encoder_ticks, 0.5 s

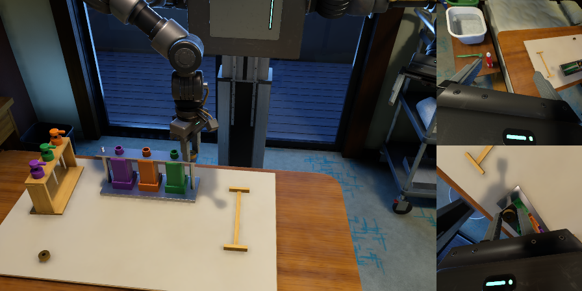R joints 110 10 -128 108 -52 8 -60, 479 -112 157, 0 0 -100, 90 -43 0, 34. L joints 58 93 -45 129 -50 -1 -75, 480 428 347, 69 -34 -64, -42 -91 3, 110. Torso joints 783. Base. Camera 1289 56 820, -79 -9 -61, -12 99 1
3297,2161,597,3282,1454,2144,1367,34,2705,3110,1539,3512,1484,2040,1196,110,783,0,0,2048

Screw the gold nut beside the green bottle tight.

3301,2158,594,3284,1459,2145,773,34,2706,3110,1540,3512,1483,2041,1196,110,783,0,0,2048
